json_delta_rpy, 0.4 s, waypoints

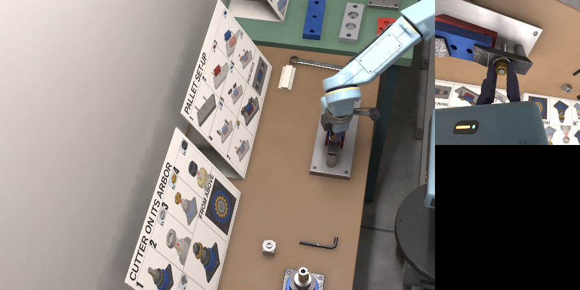R 458 224 109, 0 0 -100, -48 88 0, 18. Base. Camera 419 1350 1617, 19 -56 -81, -97 -22 -7

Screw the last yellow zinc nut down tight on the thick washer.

{"arm": {"position": {"x": 1.1, "y": 0.4, "z": 1.0}, "rotation": {"roll": 0.1, "pitch": -0.1, "yaw": -19.7}, "grip": 0.00}, "base": {"forward": 0.0, "left": 0.2, "turn_left": 0.0}}
